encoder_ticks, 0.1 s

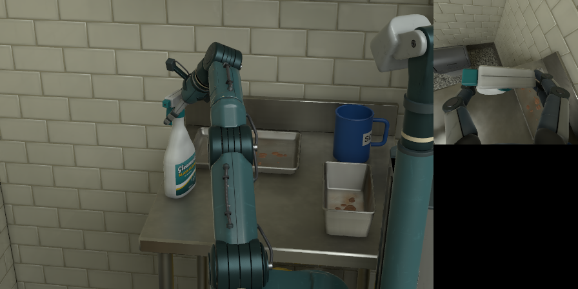R joints 4 75 44 27 27 72 23, 401 -500 1097, 54 -47 -70, -30 -88 36, 84, tips 0 -52 122, 10 48 123, -10 46 124. Torso joints 586. Camera 85 1048 1798, 13 -88 -46, -99 -14 -1
2089,2901,2552,2350,2360,2870,2306,84,0,-52,122,10,48,123,-10,46,124,586

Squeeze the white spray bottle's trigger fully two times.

2098,2893,2549,2351,2364,2878,2312,87,0,-53,122,10,53,123,-10,51,124,586
